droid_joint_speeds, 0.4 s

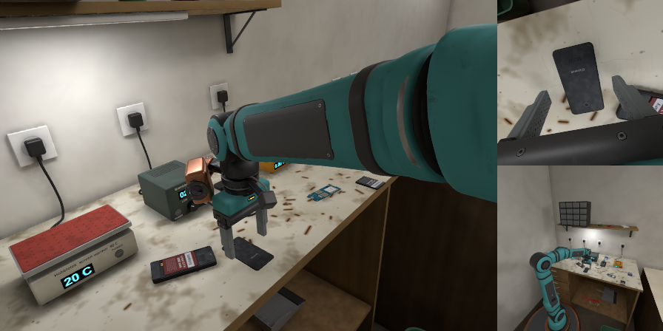R joints -27 -10 117 0 73 -18, 492 222 31, 0 0 -100, -71 71 0, 81. Camera -16 194 424, 91 2 -41, -1 -100 -8

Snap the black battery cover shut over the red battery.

[-0.01, 0.01, 0.03, 0.00, -0.04, 0.01, 0.36]
